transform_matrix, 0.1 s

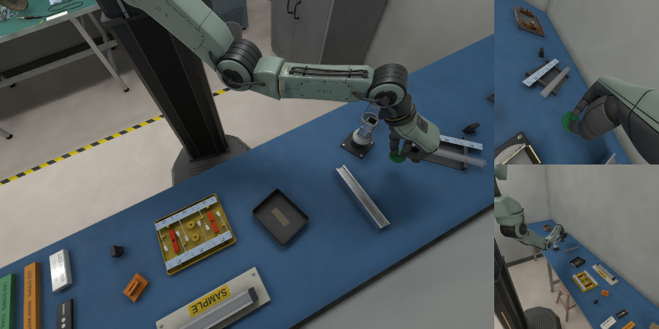R 490 643 96, 1 2 -100, 58 82 2, 0, tips 20 44 148, 22 73 150, 8 52 84, -14 49 74. Camera 736 188 689, -48 2 -88, 22 97 -9
matrix: -0.817 0.577 0.011 0.490 0.577 0.816 0.019 0.643 0.001 0.022 -1.000 0.096; gripper: 0.000; thumb: 0.020 0.044 0.148; index: 0.022 0.073 0.150; middle: 0.008 0.052 0.084; ring: -0.014 0.049 0.074

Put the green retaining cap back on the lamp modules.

matrix: -0.831 0.556 0.004 0.484 0.556 0.831 0.013 0.641 0.004 0.013 -1.000 0.146; thumb: 0.021 0.049 0.147; index: 0.022 0.069 0.149; middle: 0.008 0.052 0.080; ring: -0.014 0.050 0.071
